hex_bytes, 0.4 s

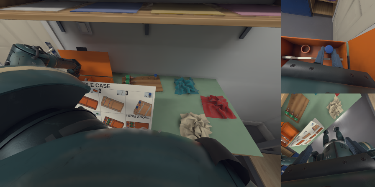R 128 -29 148, 0 100 0, 82 0 -57, 110. L -565 510 569, -63 76 15, 24 1 97, 23. Base. Head 35 50. Camera 573, 0 77 64, 100 0 0

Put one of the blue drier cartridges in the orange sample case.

8008008008008008000007EF7FE81B803799805D8E800800800800800
